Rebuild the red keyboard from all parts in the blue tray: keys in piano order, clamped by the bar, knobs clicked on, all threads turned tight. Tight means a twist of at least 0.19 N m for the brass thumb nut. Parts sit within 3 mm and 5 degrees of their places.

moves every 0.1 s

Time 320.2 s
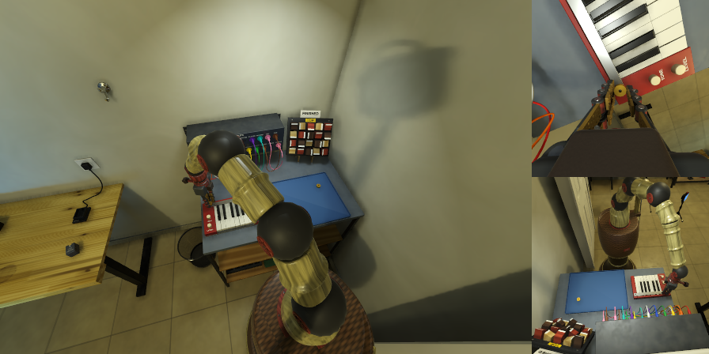C549 R429721395500600500476500403023e479578336

R501498500500533500510
R501498500500508500506
R501498500500485500500
R501498499500461501500
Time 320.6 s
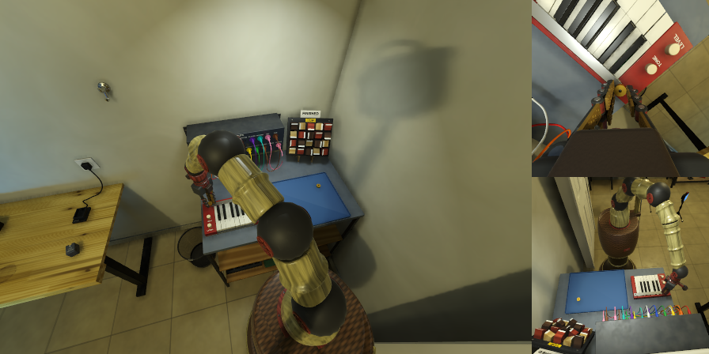C549 R429721395500600500458500409025e479578336

R501498499500445501500
R502498499500437500500
R502498500500436500500
R502498500500436500500
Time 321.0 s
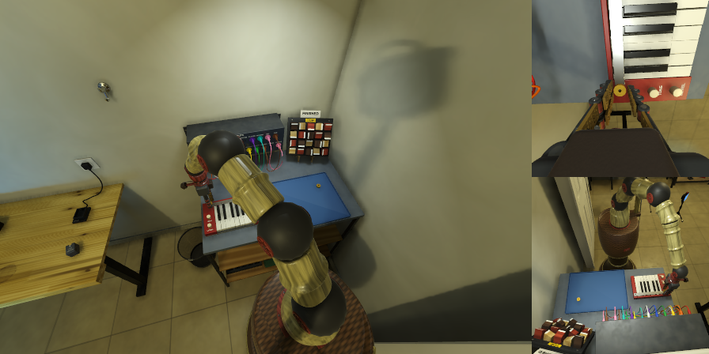C549 R429721395500600500537500407029e479578336

R502499500500436501500
R501498500500435501500
R501498500500435500500
R501498500500435500500
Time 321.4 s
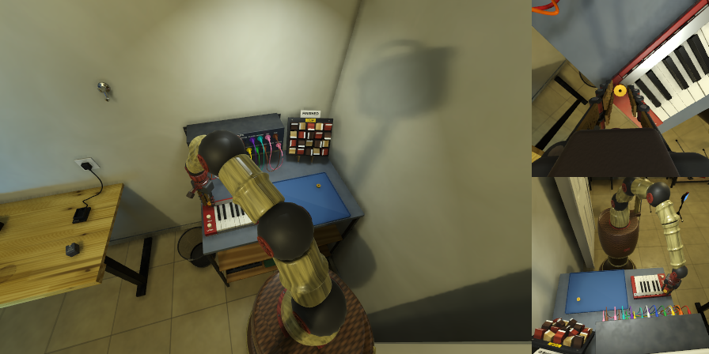C549 R429721395500600500595500470029e479578336

R502499500500436500500
R502498500500436501500
R501498500500435501500
R501498500500435500500
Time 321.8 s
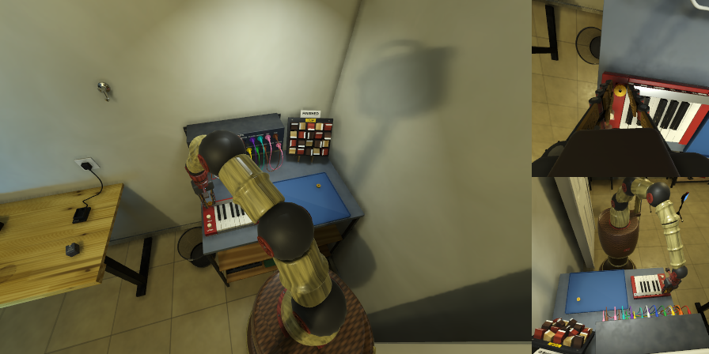C549 R430721395500600500584500555029e480578336

R501499500500435500500
R501498500500436500500
R501498500500436501500
R501498499500435501500
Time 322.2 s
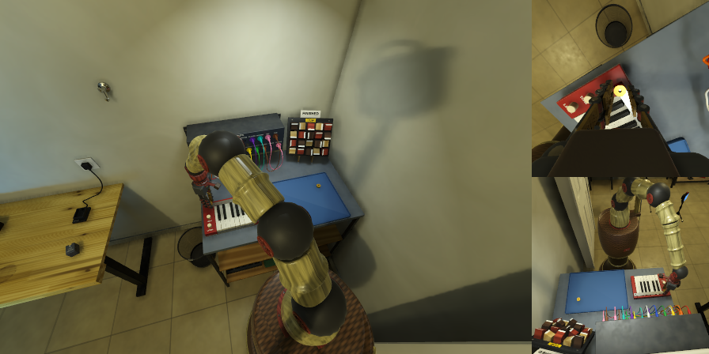C549 R429721395500600500510500599029e479579336

R501498499500435500500
R501498499501435500500
R501498500501436501500
R501499499500436501500
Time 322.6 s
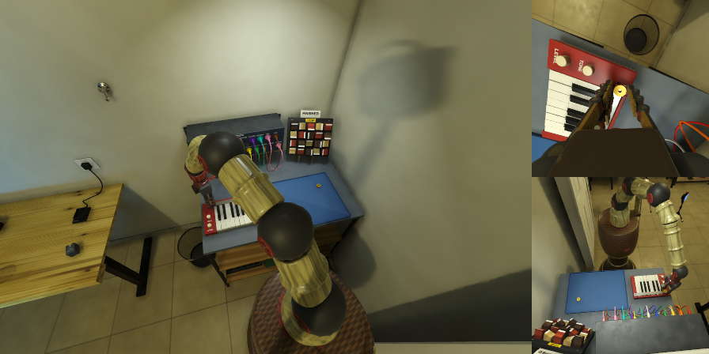C549 R429721395500600500429500570029e479578336

R502498500500436500500
R501498499500435500500
R501498499500438500491
R501498499500450501500
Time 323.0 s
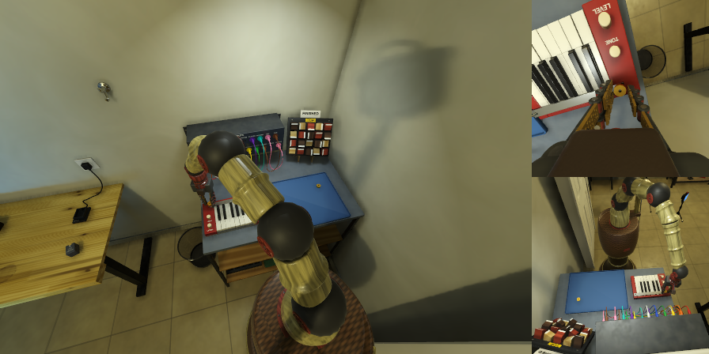C549 R429721395500600500401500490029e479579336

R502498500500465501500
R502498500500482500500
hold
hold
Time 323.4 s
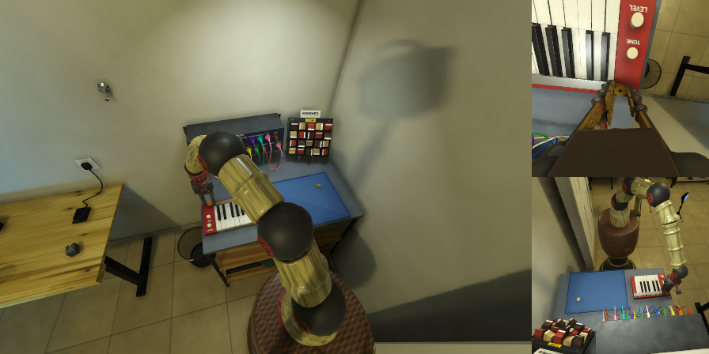C549 R429721395500600500409500459024e479579336

hold
R501498499500500501495
Re495502506
hold
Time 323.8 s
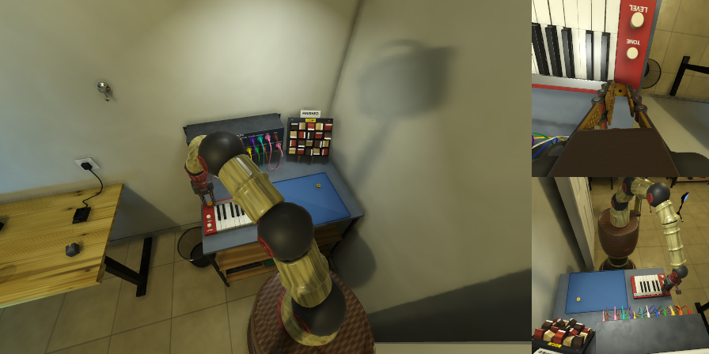C549 R429721395500600500409500459023e479578336

hold
hold
R501499500500510500500
R501499500500523500500
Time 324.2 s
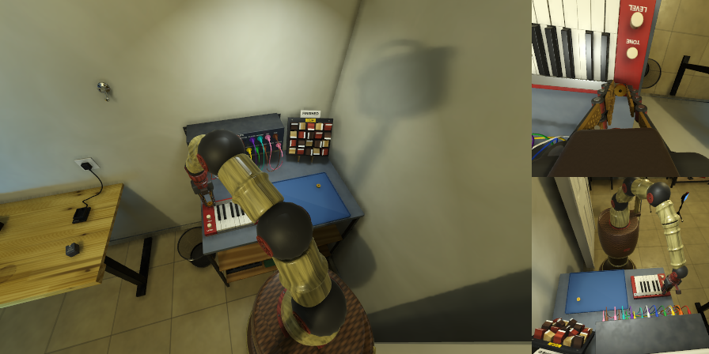C549 R429721395500600500407500462023e479578336

R501499500500541500500
R501499500500554500500
R501499500500562500500
R501499500500564500500
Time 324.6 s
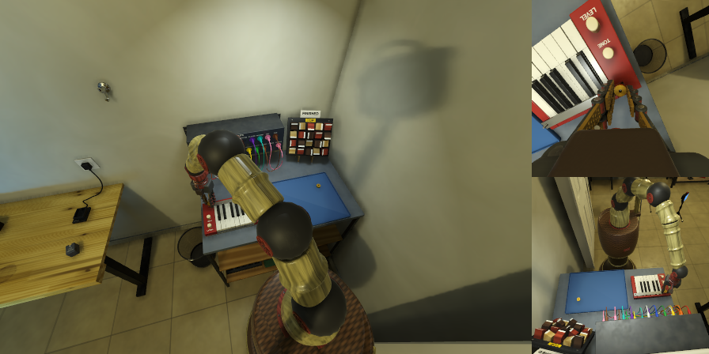C549 R429721395500600500404500529023e479578337

R501499500500565500500
R501499500500565500500
R501499500500565500500
R501499500500564500500
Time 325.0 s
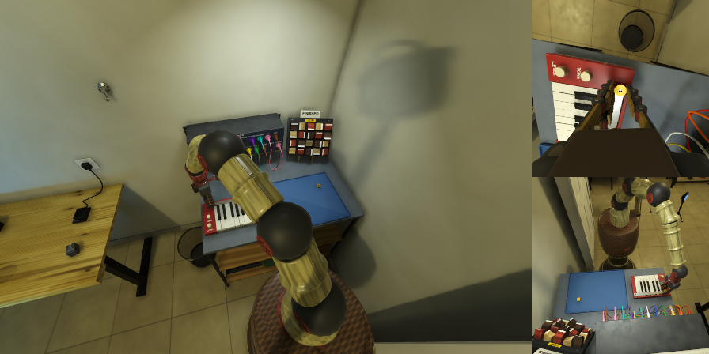C549 R429721395500600500462500593023e479578337

R501499500500564500500
R501499500500562500500
R501499500500549500500
R501499500500533500500
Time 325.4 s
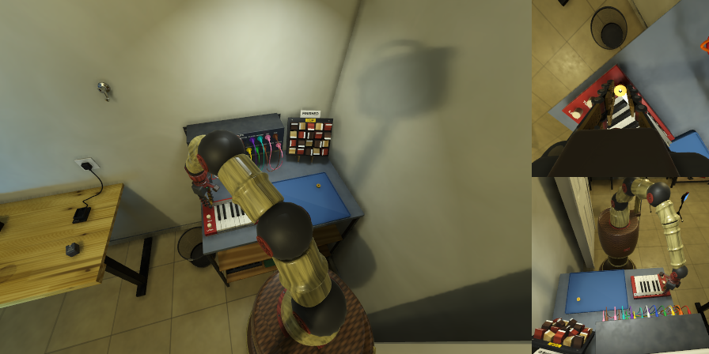C549 R429721395500600500535500594023e479578337

R502499500500523500500
R502499500500521500500
R502499500500522500500
R502499500500524500500
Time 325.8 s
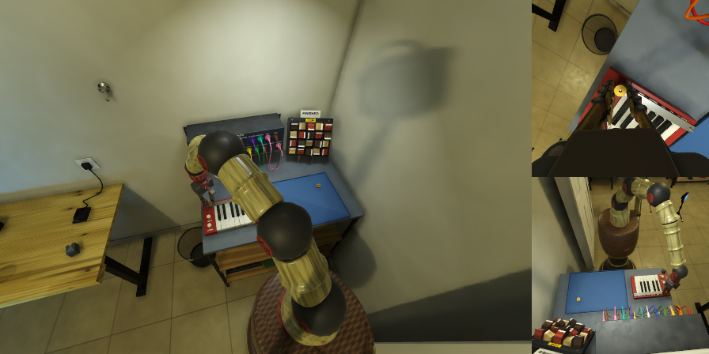C549 R429721395500600500567500574023e479578337

R502499500500538500500
R502499500500550500500
R502499500500546500500
R502499500500532500500
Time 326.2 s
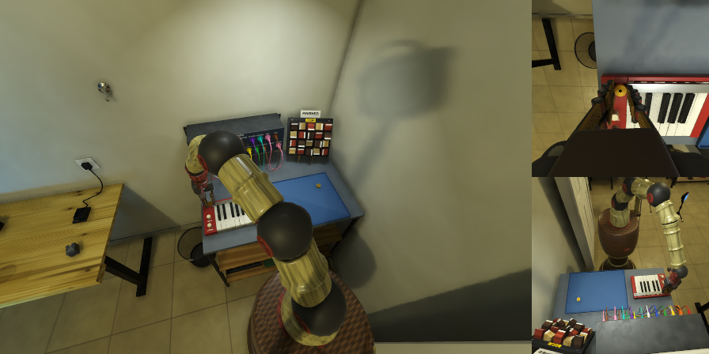C549 R429721395500600500597500526023e479578337

R502499500500524500500
R502499500500522500500
R502499499500521500500
R502499499500523500500
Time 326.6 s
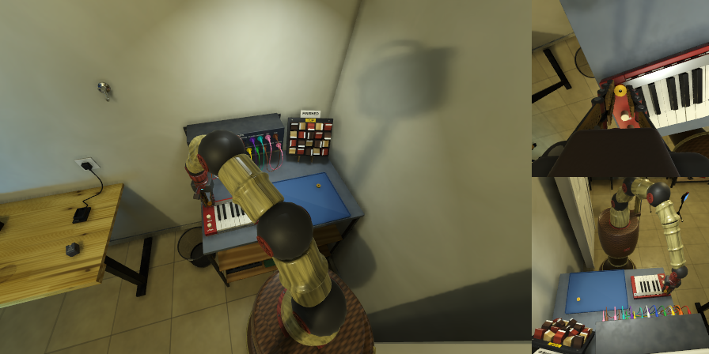C549 R430721395500600500600500497023e479578337

R502499499500537500500
R502499499500551500500
R502499499500546500500
R502499499500533500500
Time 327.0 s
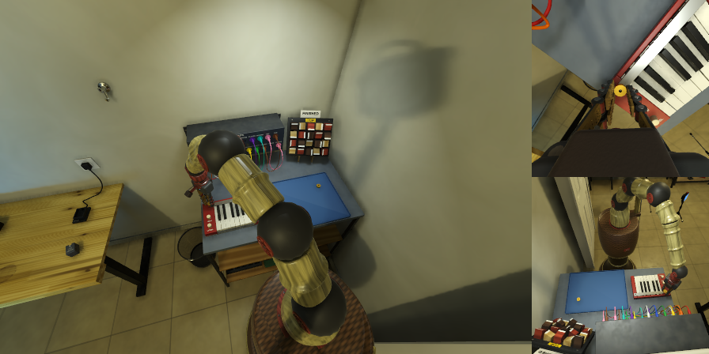C549 R430721395500600500581500441023e479578336

R502499499500523500500
R502499499500521500500
R501499499500521500500
R501499499500524500500
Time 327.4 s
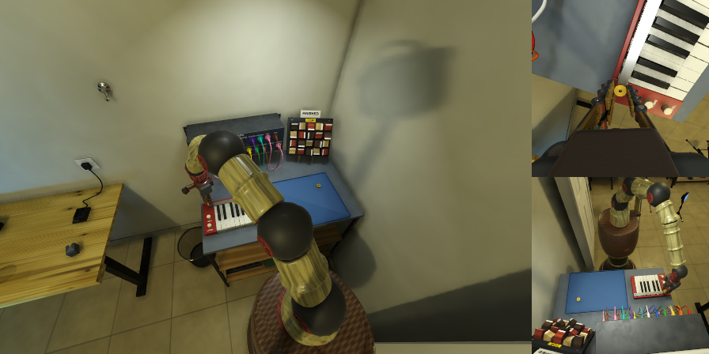C549 R430721395500600500561500421023e479578336

R501499499499538500500
R501499499499553500500
R501499499500562500500
R501499499500562500500
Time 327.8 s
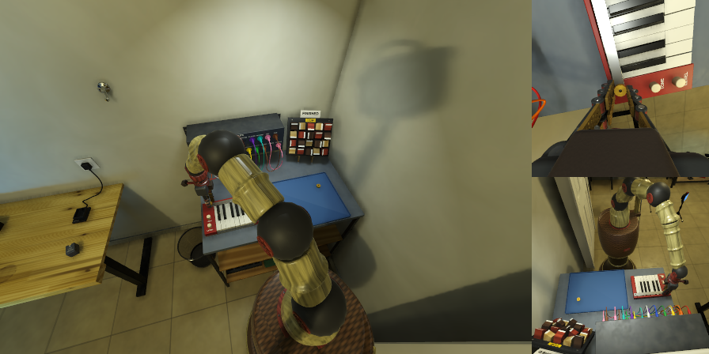C549 R429721395500600500497500400023e479578336

R501499499500550500500
R501498499500534500510
R501498499499515500506
R501498499499501500500
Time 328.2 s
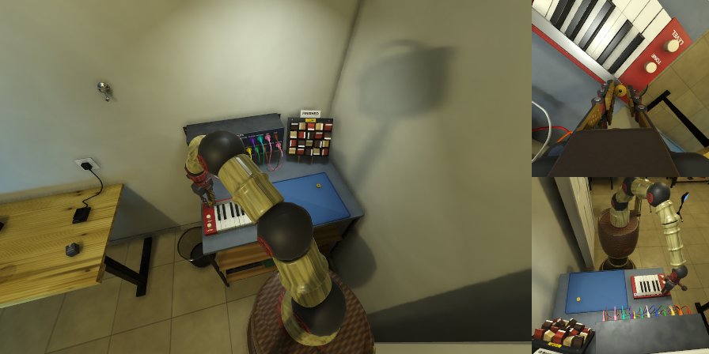C549 R429721395500600500449500414023e479578336

R501498499500493500500
R501498500500491500500
R501498500500491500500
R501498500500487500500
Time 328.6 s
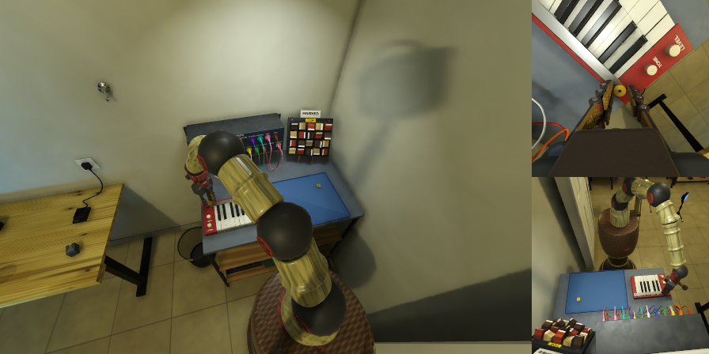C549 R429721395500600500456500410029e479578337

R502498500500469501500
R502498500500450501500
R502498500500439500500
R501498500500436500500
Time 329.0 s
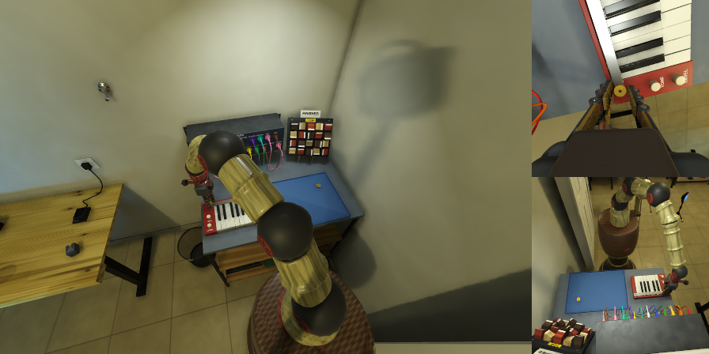C549 R430721395500600500515500401029e479578336

R501498500500435500500
R502499500500435501500
R502499499500435501500
R502498499500436501500
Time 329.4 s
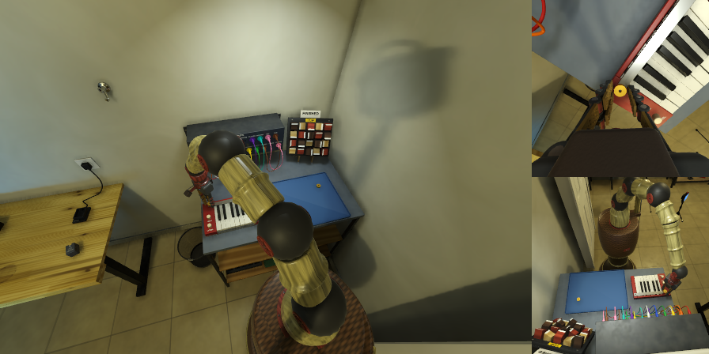C549 R430721395500600500586500450029e479578336

R501498500500436500500
R501498500500435500500
R501498500500435500500
R501498500500436501500
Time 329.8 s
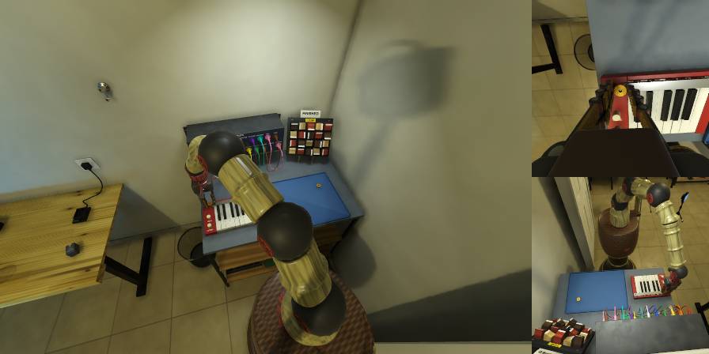C549 R430721395500600500594500535029e479579336

R501498500500436501500
R501498500500435500500
R501498500501435500500
R501499500500435500500
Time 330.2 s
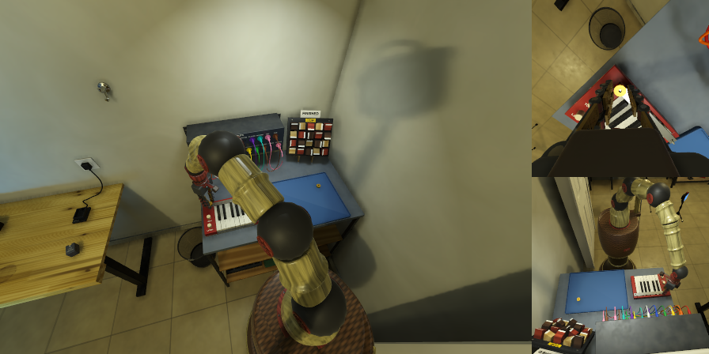C549 R429721395500600500542500591029e479579336

R501498499500436501500
R501498500500436501500
R501498500500436501500
R502499499500435500500
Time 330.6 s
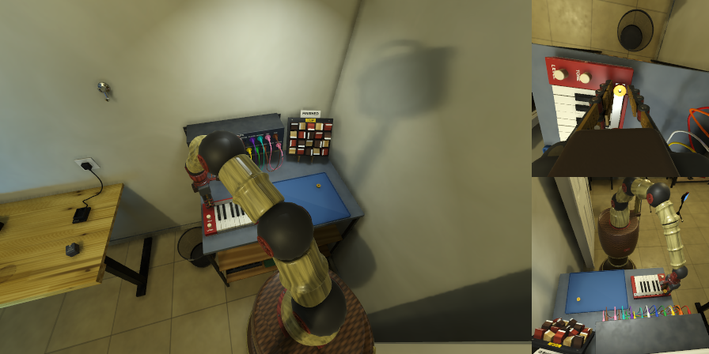C549 R429721395500600500456500590029e479579337

R501498499501435500500
R501498499501435500500
R501498499500436501500
R502499499500438500491
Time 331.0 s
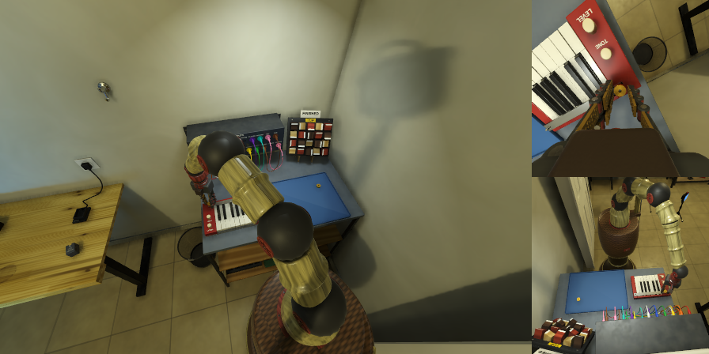C549 R429721395500600500402500522029e479579336

R502498500500450500500
R501498500500465500500
R501498500500482501500
hold
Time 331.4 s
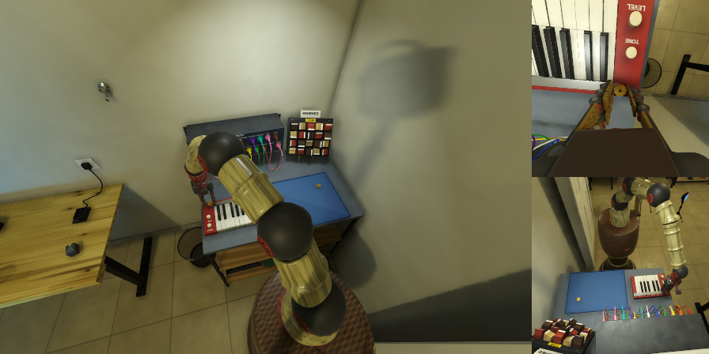C549 R429721395500600500408500461029e479579336

hold
Re494503506
R501498499
hold
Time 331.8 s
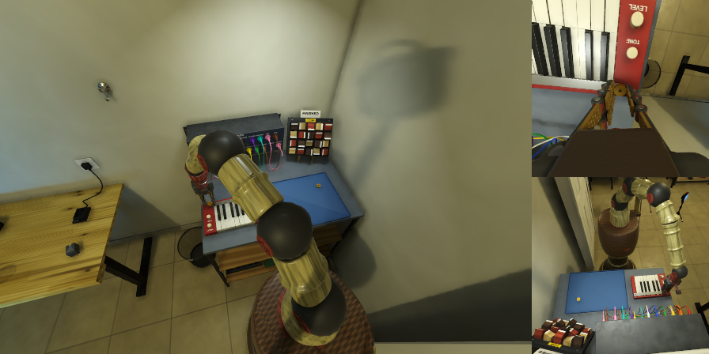C549 R429721395500600500409500459024e479578337

hold
R501498499500510500495
R501498499500522500500
R501498500500540500500
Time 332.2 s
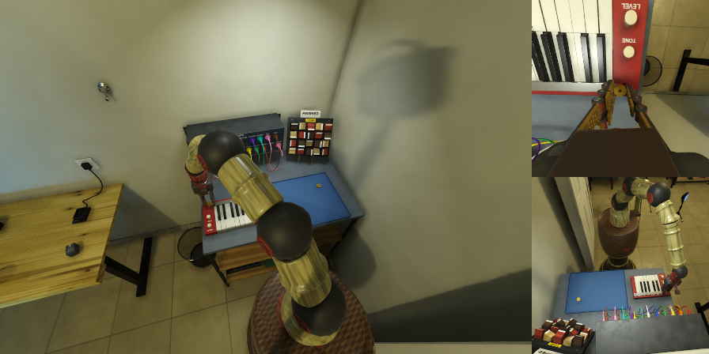C549 R429721395500600500406500467023e479578336

R501498500499555500500
R501498500499563500500
R501498500500564500500
R501498500500564500500
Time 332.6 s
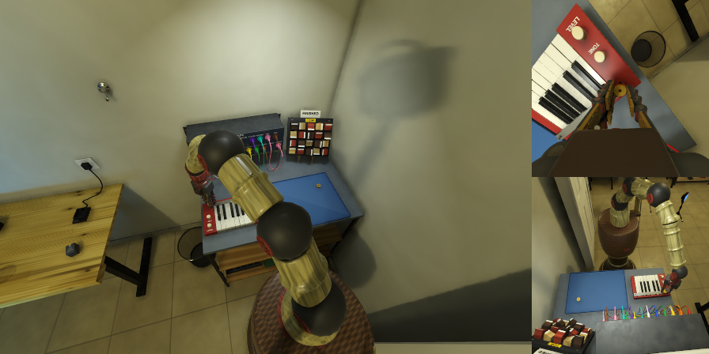C549 R429721395500600500413500549023e479578336

R501498499500565500500
R501498500499565500500
R501498500499565500500
R501498500500565500500
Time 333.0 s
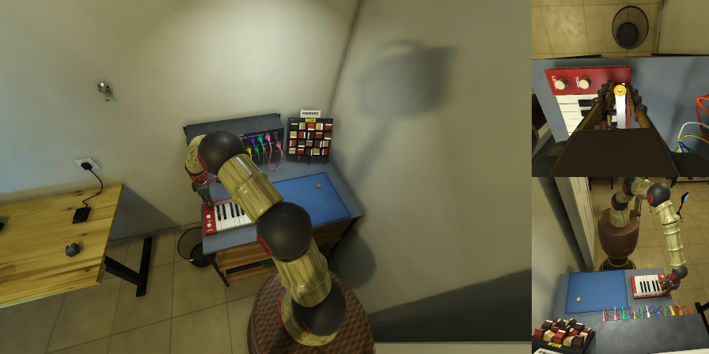C549 R429721395500600500483500599023e479578337

R501498499500565500500
R501498499500564500500
R501498499500564500500
R501498500500565500500
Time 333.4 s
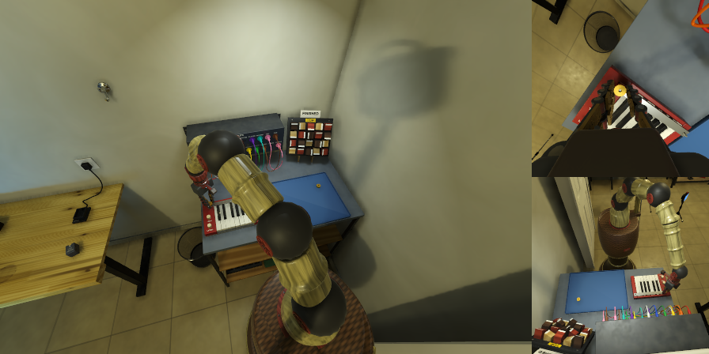C549 R429721395500600500566500575023e479578337

R501498500500565500500
R501498500500500500500
hold
hold
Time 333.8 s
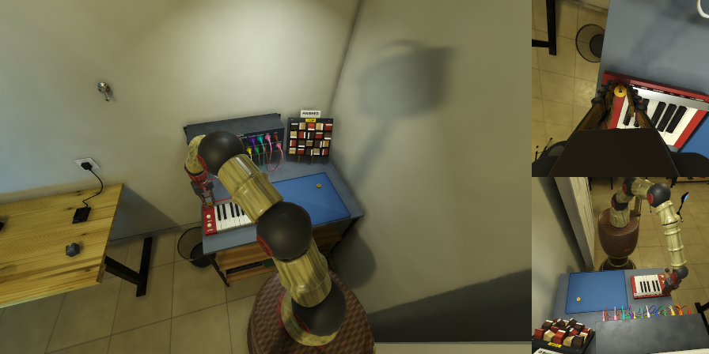C549 R429721395501600500583499556023e479578336

hold
hold
R503498498500500500490
R503498498500504500500
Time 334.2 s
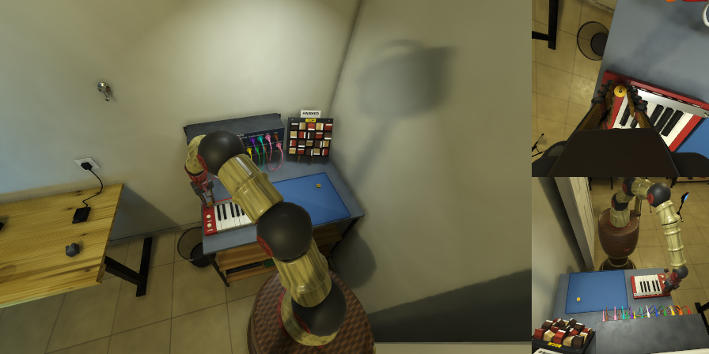C549 R430721395500600500581500558023e479578336

R503498498500507500500
R503498498499510500500
R503499498499511500500
R503499498499511500500
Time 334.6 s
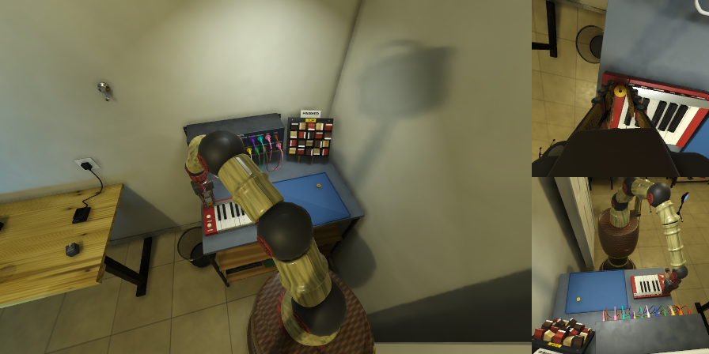C549 R430721395500600500588500548023e480578336

R503499498500510499500
R503499498500508499500
R502499498499506500500
R502499498499505500500
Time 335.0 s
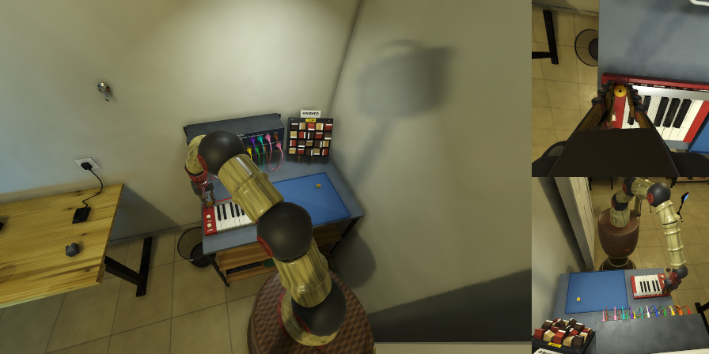C549 R430721395500600500592500540023e479578336

R502499498499505500500
R502499498500504500500
R502499498500504500500
R502499498500504500500
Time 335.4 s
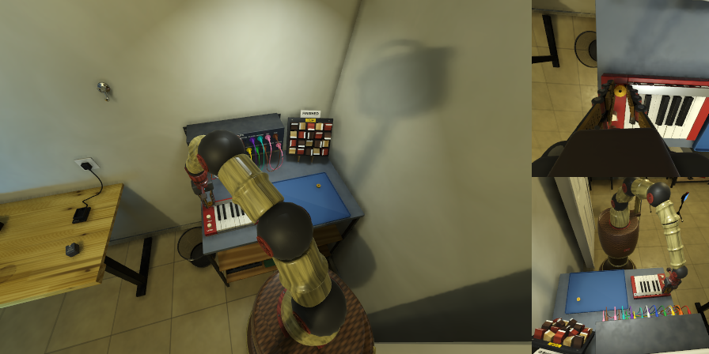C549 R430721395500600501593500536023e479578336

R502499498499505500500
R502499498499505500500
R502499498499505500500
R502499498500504500500
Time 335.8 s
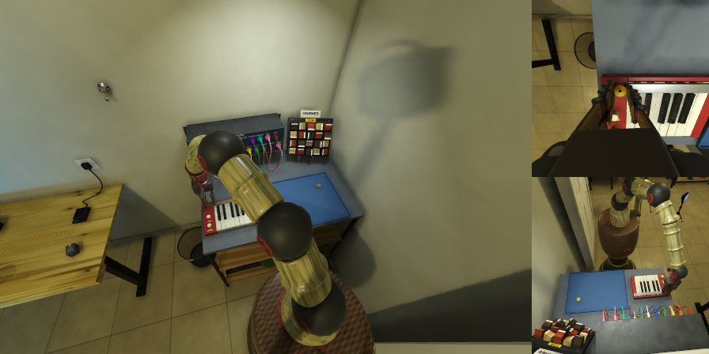C549 R430721395500600500595500531023e479578336

R502499498500505500500
R502499498500507500500
R502499498499509500500
R502499498499510500500
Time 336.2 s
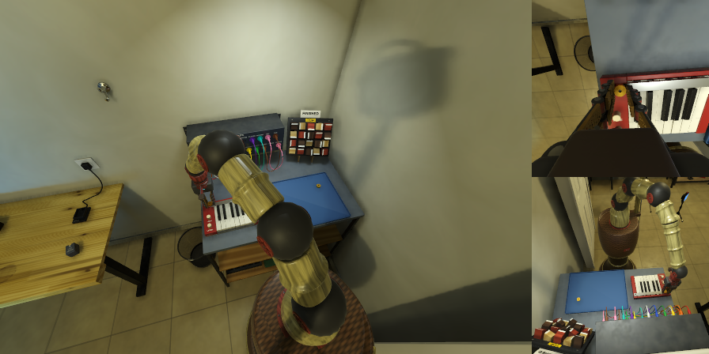C549 R430721395500600500598500522023e479578336

R502499498499511500500
R502499498500512500500
R501499498500512499500
R501498499500511499500
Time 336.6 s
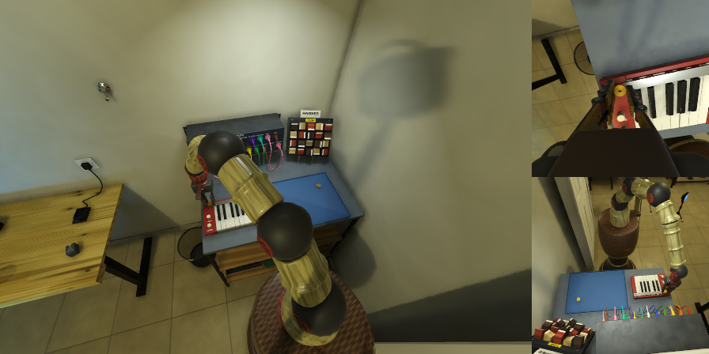C549 R430721395500600501600500509023e479578336

R501498499499511500500
R502499499499511501500
R502499499500511500500
R502499499500511500500
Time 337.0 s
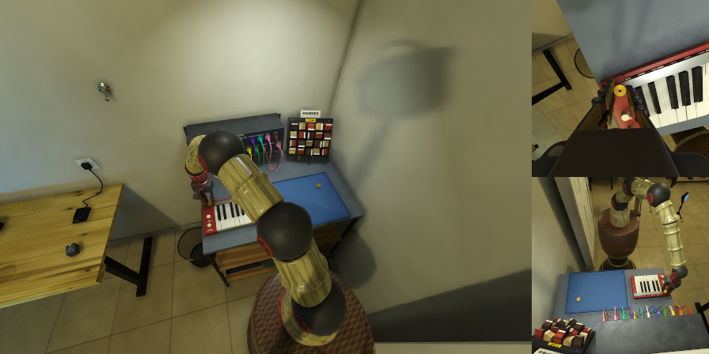C549 R430721395501600500600499494023e479578336

R501498499500511500500
R502498499500511500500
R502498499500510500500
R502498500500510500500
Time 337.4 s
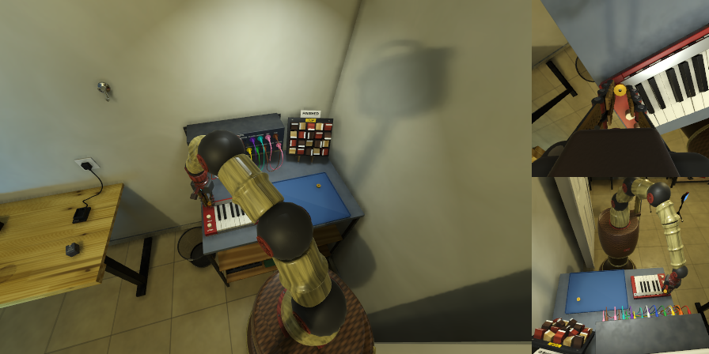C549 R430721394500600500598500482023e479578336

R502498500500511500500
R502498500500511500500
R502498500500510500500
R502498500500508500500
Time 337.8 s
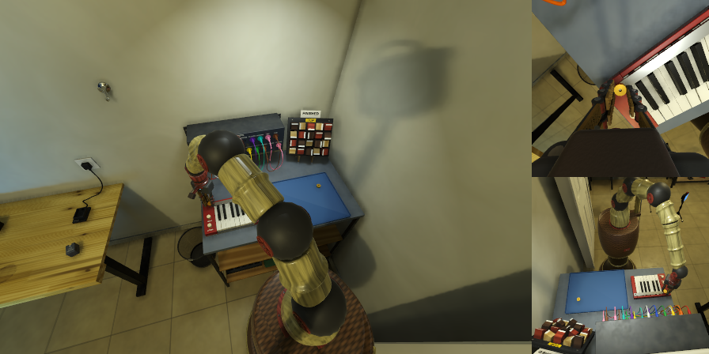C549 R430721394500600500595500467023e479578336

R503498500500506500500
R503498500500505500500
R503498500500505499500
R503498500500504499500
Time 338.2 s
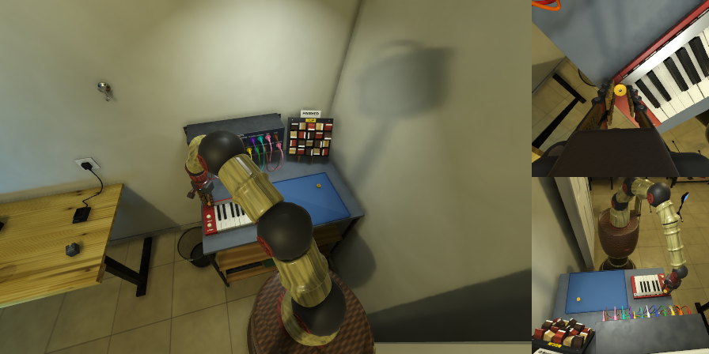C549 R430721394500600500593500463023e480578336

R503498500500504499500
R503498500500504500500
R503498500500505500500
R503498500500505500500
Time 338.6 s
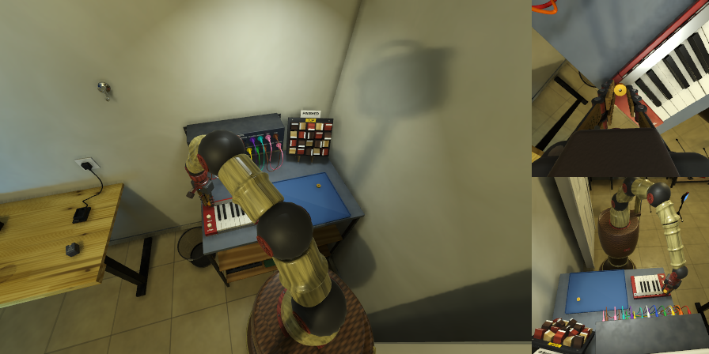C549 R430721394500600499591500458023e480578337

R503498500500505499500
R501498499500500500500
hold
hold
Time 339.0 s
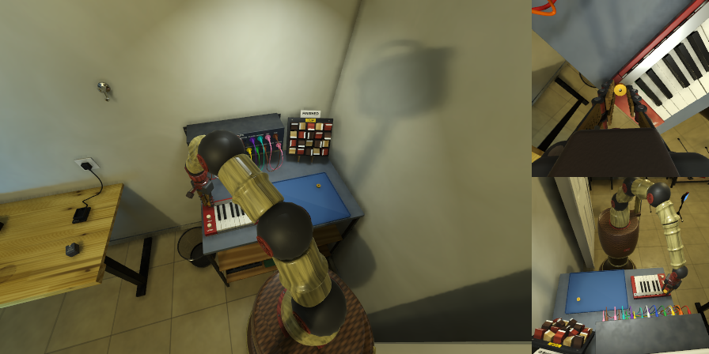C549 R429721394500600499590500457023e479578336

R502498500
hold
R502498500500499500510
R502498500500499500507
hold
R501498500500500500500
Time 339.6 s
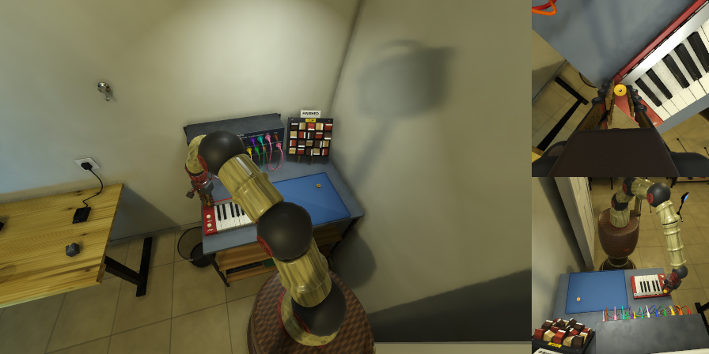C549 R429721394500600499591500458023e479578337

hold
hold
R501498499
hold
hold
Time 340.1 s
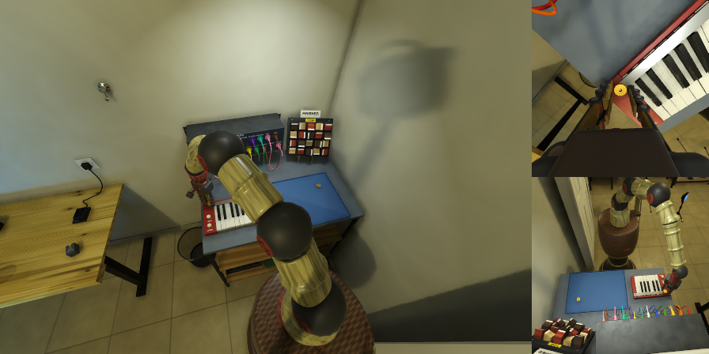C549 R429721394500600499591500458030e479578337

hold
R502492500
R503485500500500500503
R511477502500498500500
R523475504500495500500
